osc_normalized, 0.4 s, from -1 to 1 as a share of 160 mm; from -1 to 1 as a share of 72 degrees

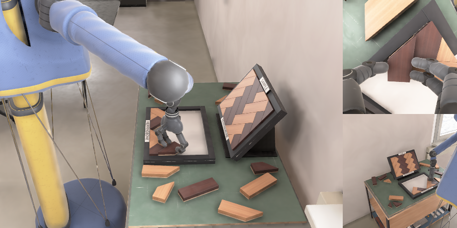R 455 -390 68, 0 0 -100, -45 89 0, 45, tips 0 -35 159, 15 33 160, -15 33 160. Base. Camera 19 -1576 1094, 28 78 -55, 94 -34 0

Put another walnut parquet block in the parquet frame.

[-0.007, 0.001, -0.056, 0.000, 0.000, 0.000, 0.60, 0.000, 0.000, 0.000, 0.000, 0.000, 0.000, 0.000, 0.000, 0.000, 0.000, 0.000, 0.000]
